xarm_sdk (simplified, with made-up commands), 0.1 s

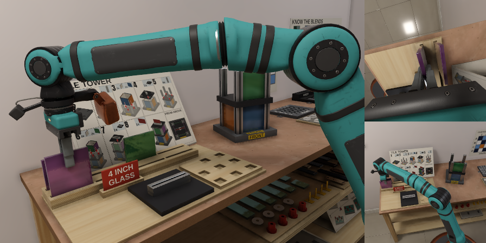R 520 670 107, 0 0 -100, 98 19 0, 8. Base. Camera -189 708 371, 87 -42 -27, -45 -89 -5
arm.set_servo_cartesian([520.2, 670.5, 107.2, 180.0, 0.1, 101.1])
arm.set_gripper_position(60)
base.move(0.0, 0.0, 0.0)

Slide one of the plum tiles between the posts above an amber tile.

arm.set_servo_cartesian([524.6, 656.1, 151.0, 179.9, 0.0, 101.1])
arm.set_gripper_position(0)
base.move(-0.1, 0.0, 0.0)
